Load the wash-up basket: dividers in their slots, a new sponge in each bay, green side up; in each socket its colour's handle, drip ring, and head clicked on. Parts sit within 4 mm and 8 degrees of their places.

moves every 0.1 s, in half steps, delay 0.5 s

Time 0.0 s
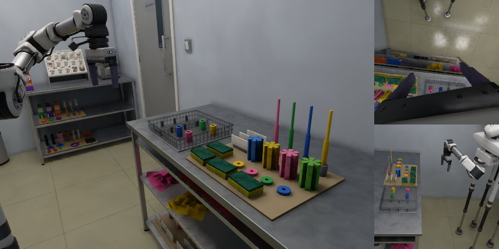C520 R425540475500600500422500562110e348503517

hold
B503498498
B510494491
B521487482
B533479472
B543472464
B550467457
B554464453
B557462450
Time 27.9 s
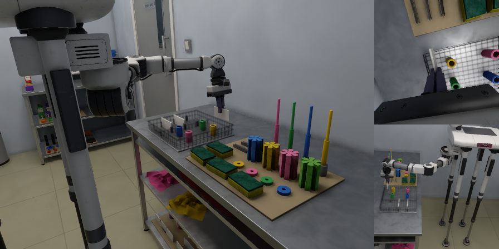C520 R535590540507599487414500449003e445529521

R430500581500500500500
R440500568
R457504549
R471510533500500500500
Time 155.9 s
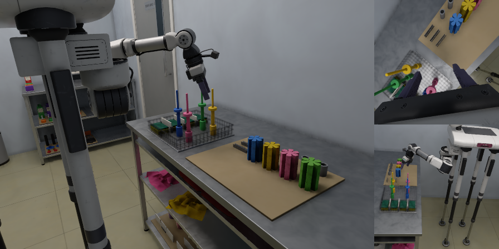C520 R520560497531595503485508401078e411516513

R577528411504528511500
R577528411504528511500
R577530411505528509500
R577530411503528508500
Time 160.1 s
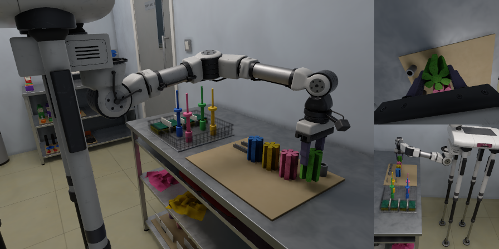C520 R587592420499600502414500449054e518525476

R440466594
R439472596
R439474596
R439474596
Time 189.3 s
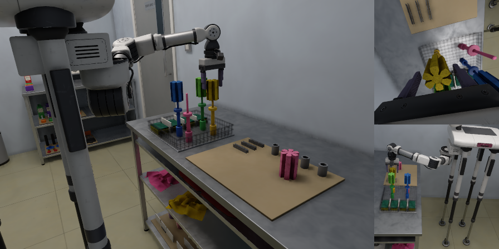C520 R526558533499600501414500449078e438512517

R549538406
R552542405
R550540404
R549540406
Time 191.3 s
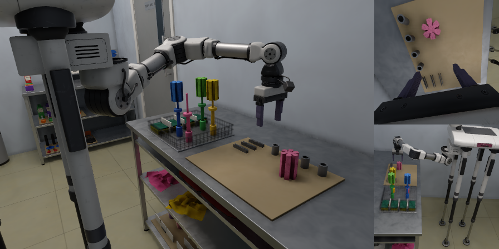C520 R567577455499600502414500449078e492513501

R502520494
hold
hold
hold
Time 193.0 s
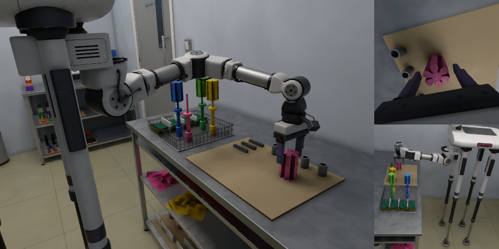C520 R577601435499600500414499450078e508527491

hold
R499476502
R495452507
R478430525
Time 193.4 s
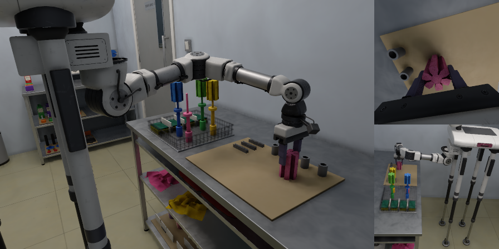C520 R577602435499600500414499450054e508527490

R457426549
R441430571
R433440580
R430448583
R429448585
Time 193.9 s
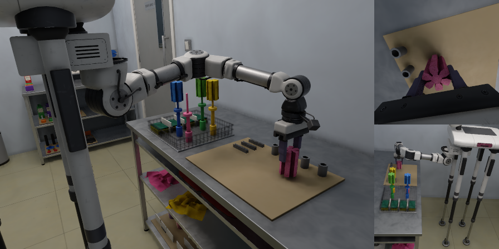C520 R577600436499600500414499450053e507525491

R427448584
R427448584
R428450582
R429450585
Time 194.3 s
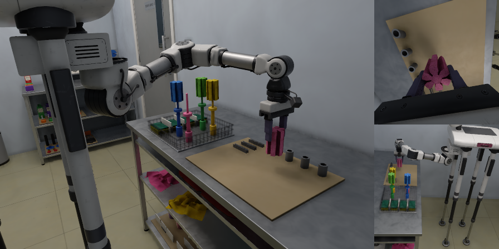C520 R569586446500600500414500450053e494517501

R429448585
R429448585
R430448583
R430448583
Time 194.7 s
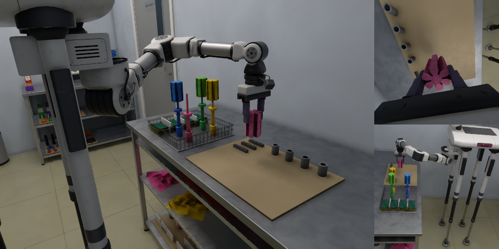C520 R552574465500600500414500450053e475511510

R430448583
R429448585
R429448585
R430450583
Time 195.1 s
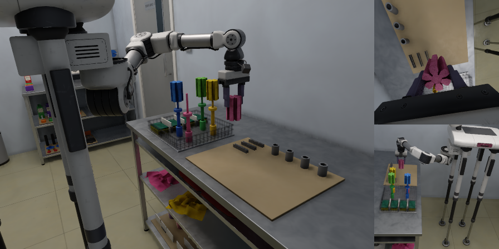C520 R540565480500600500414500450053e454508515

R433452580502500501500
R437456575
R451464559
R464478543
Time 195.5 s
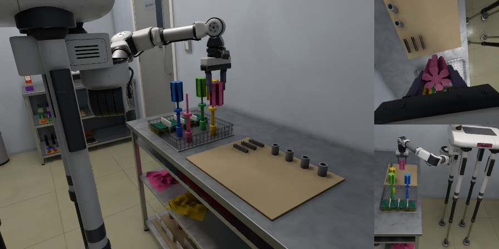C520 R524553498499600500414500450053e436506515

R480496526
R487510514
R495512507
hold
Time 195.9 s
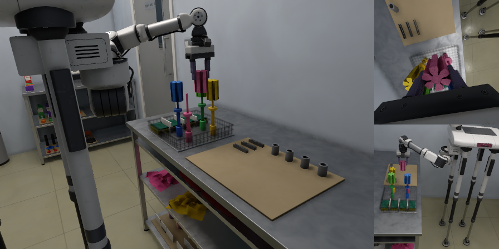C520 R510543514499600500414500450053e423506513

R500502500
hold
hold
hold
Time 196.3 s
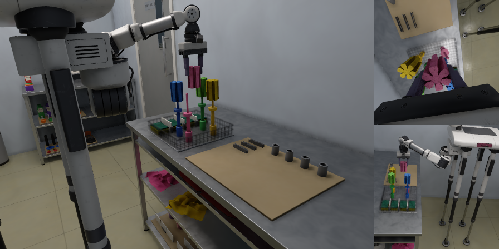C520 R505541521499600501414500450053e419507512

R487502490e483496493
R473504482
R463504475
R463506475502500501500
R472512484
R486518492500500500500
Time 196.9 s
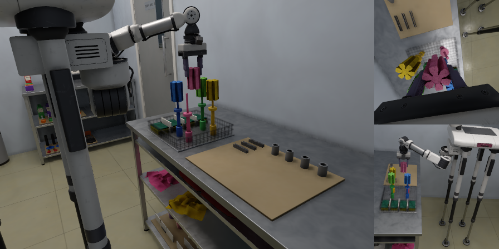C520 R505542521499600501414500450053e419507512

R494526498
R498532499
R500538500
R500544500
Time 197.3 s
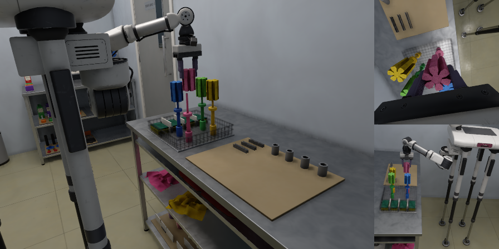C520 R498543517499600501414500450053e412507510

R499546502
R499546502
R500546500
R501546503
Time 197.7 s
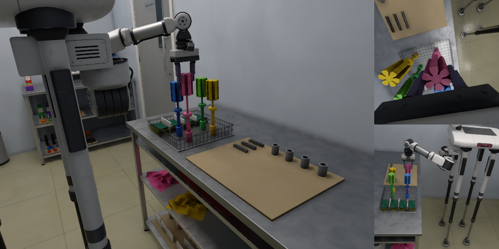C520 R496548516499600501414500450053e409510510

R501538503
R500538500
R502540501
hold
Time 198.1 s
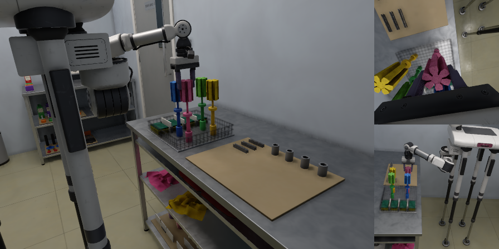C520 R496554516500600502414501449053e408513511

hold
R501524503
R501508503
R501494503
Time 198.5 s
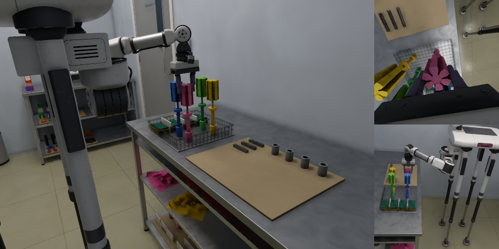C520 R496558516500600502414501449053e408515512

R500484500
hold
R501490498
R500498500
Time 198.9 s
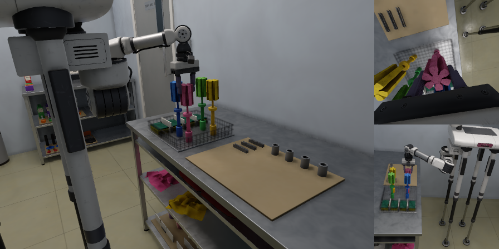C520 R496558516500600502414501450053e408515512

hold
hold
hold
R500510500
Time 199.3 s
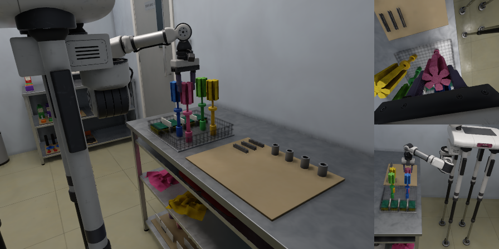C520 R497556516499600501414500450053e408514511

R500518500500500500525
R500516500
R500508500
hold
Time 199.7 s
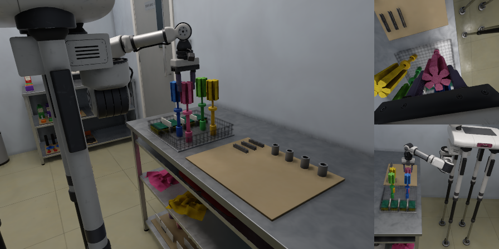C520 R496556516499600501414500450053e408514511

hold
hold
hold
hold
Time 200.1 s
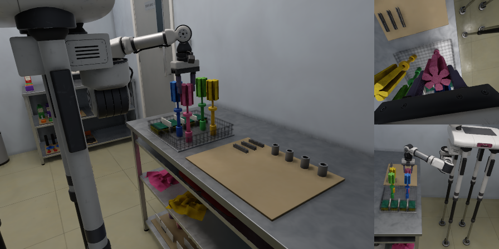C520 R497558516499600501414500450053e408515511

R500484500
R500464500
R497438492
R490424483
R475428461
R463442443
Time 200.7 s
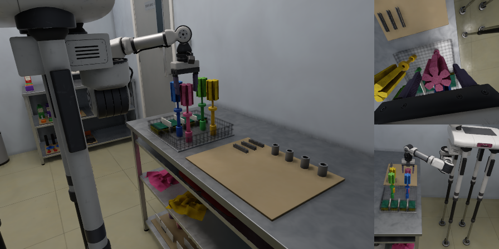C520 R497558516499600501414500450078e408515512

R458462436e464474472
R463474443
R473484456
R482490471
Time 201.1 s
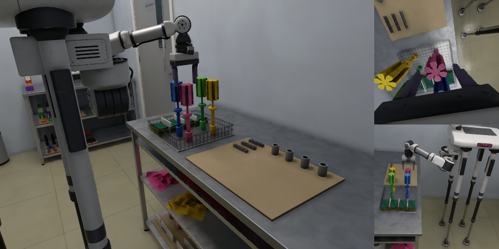C520 R496548514499600501414500450078e408510510

R491494485
hold
R500500500
hold
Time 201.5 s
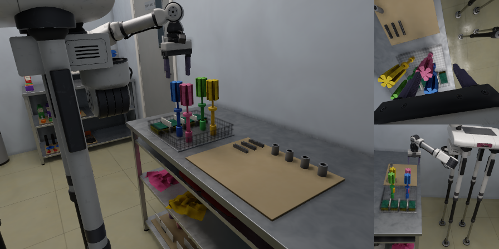C520 R488539503500600502414501450078e402505505

hold
hold
hold
hold
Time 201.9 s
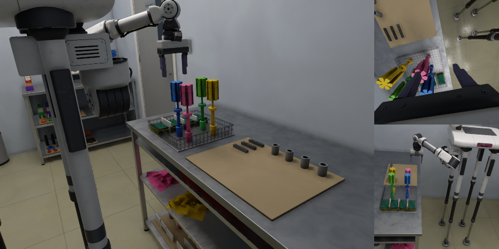C520 R486537499500600502414500449078e400504503

hold
hold
hold
hold
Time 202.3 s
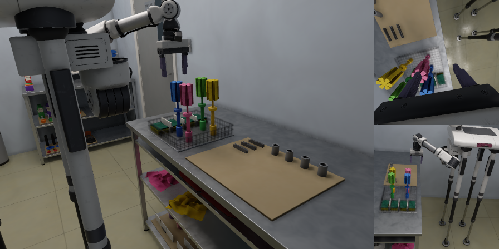C520 R486537499499600502414500449078e400504504

hold
hold
hold
hold
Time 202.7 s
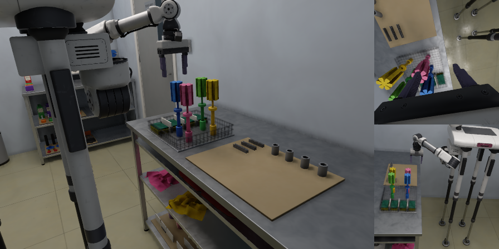C520 R486537499499600502414500449078e400504504

done
